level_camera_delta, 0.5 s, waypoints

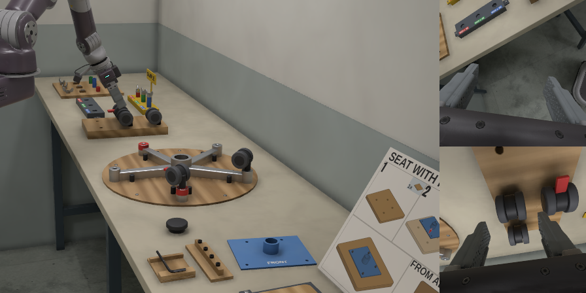R -317 571 2132, 41 90 14, -32 0 95, 70. L -780 479 2211, 64 73 23, -14 41 -90, 94. Base. Camera 1549, 1 32 95, 100 -4 0

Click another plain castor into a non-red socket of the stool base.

R531564510500500500500 L500500500500500500500 B500500500
